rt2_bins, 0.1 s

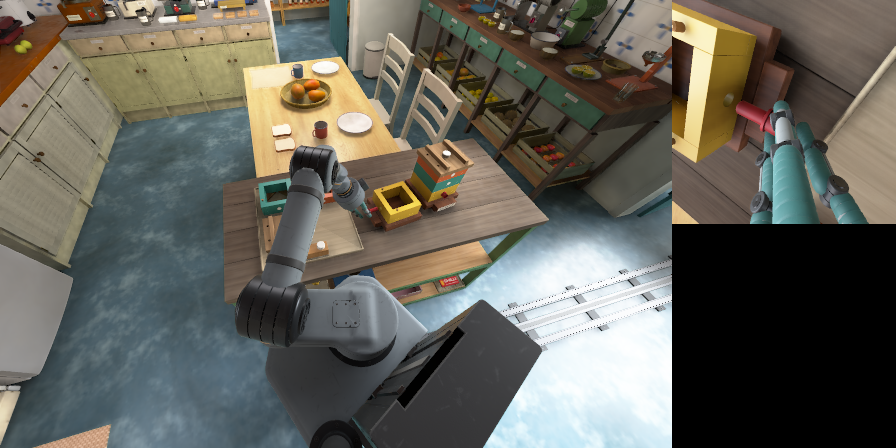R 385 -371 61, -15 -44 -89, -70 68 -22, 24. Base. Head -41 55. Camera -6 122 864, 43 -38 -82, -65 -76 0

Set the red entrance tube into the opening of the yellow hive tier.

0 127 125 128 128 128 128 255 128 128 128 128 128
